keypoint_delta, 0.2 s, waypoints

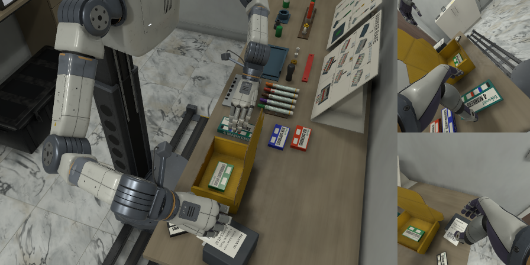R 19 727 432, 19 85 50, 94 0 -35, 50, tips 15 15 124, 21 79 125, 4 79 125, -12 80 122, -27 82 109. L 134 897 894, 0 100 -1, 39 1 92, 96, tips 15 16 121, 21 -106 124, 4 -111 124, -13 -110 120, -28 -109 99. Base. Camera 986, 0 74 67, 100 0 0

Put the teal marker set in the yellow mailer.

R500500499496501502504501499t500499500i500500500m500500500r500500500l500500500 L503522509501499501500500502t500500500i500496498m500500500r500500500l500500500 B500500500
